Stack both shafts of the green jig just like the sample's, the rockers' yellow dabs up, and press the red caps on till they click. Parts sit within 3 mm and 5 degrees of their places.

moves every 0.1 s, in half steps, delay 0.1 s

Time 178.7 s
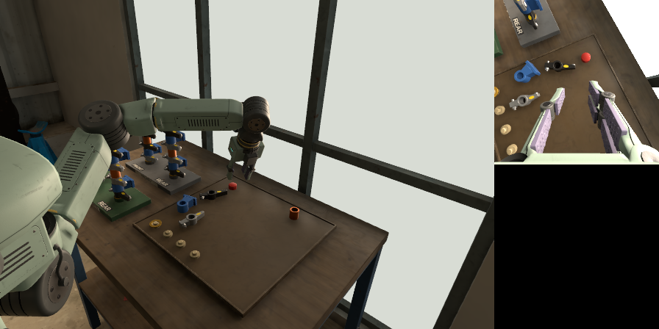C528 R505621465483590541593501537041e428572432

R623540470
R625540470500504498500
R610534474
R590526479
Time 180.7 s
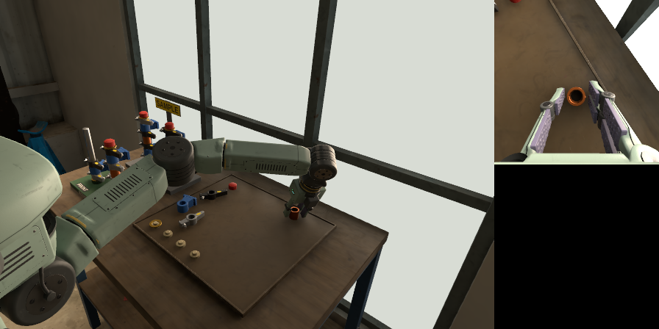C528 R542645457486590542595500532041e460588424

R500500500500500500476
hold
hold
hold
hold
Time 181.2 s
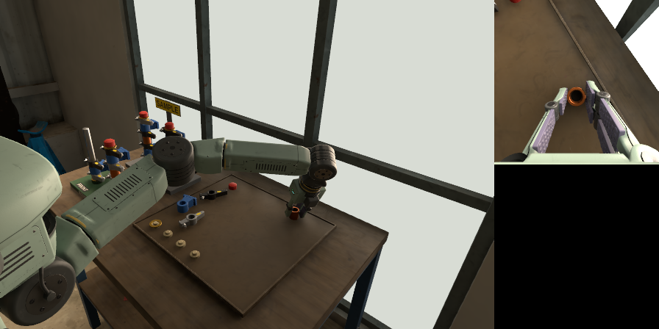C528 R542645457486590542595500532027e460588424

hold
hold
hold
hold
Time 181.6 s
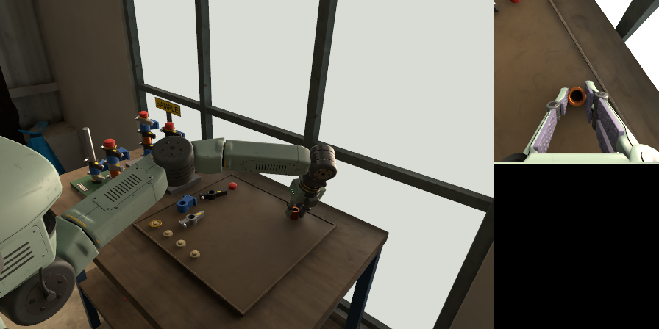C528 R542645457486590542595500532027e460588424

hold
R498492500
R496480502
R482460504
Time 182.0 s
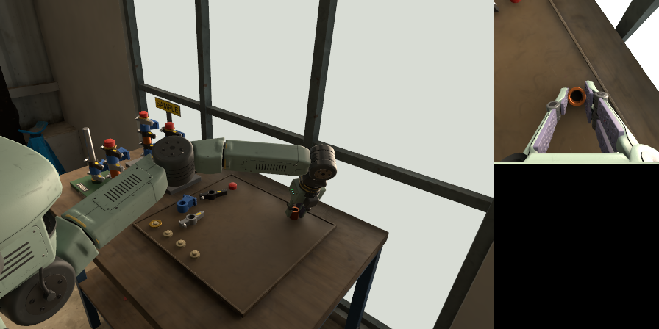C528 R542644457486590542595500531027e460587424

R463444509
R433434515
R406432522e407458532
R386434526
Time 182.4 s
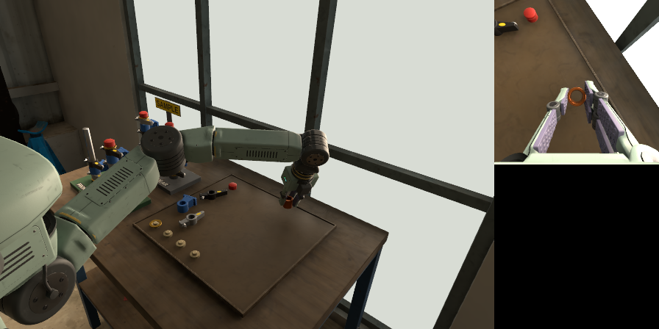C528 R531632459487590542595499531027e446578429

R379440529
R371446530
R371450529498496502500
R371452529498486502500
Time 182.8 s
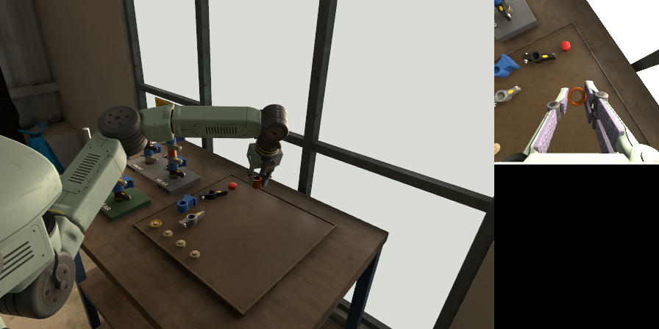C528 R505620466487590542595499531027e420570433

R369454529500478502500
R367456531500472500500
R363456531498468500500
R367460529498466502500
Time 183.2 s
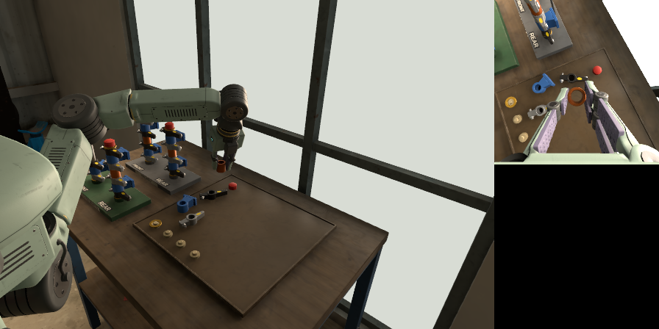C528 R477610472481590540589499546027e398564429

R367460529500466502500e422488474
R363460531500468502500
R365464531498468500500
R365464531498468500500
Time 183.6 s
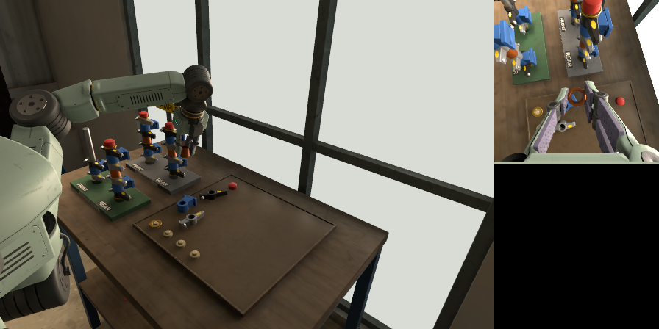C528 R452603478473590534577499563027e386562425

R365464529500468502500
R365464529500468502500
R367466529500468502500
R367470531500472500500
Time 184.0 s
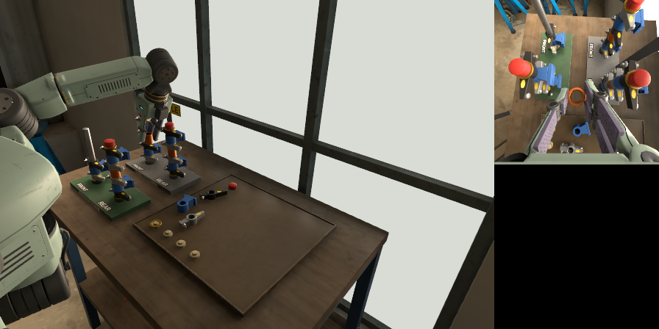C528 R419594485465590525558500582027e370559415

R367470531500478500500
R363470533500486502500
R365474533502494502500
R383484533502498502500
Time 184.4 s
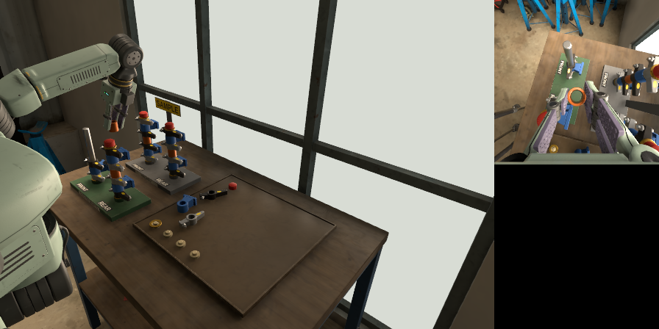C528 R391588492462590520546500589027e362559410

R403492530
R439500524
R468506516
R489506507
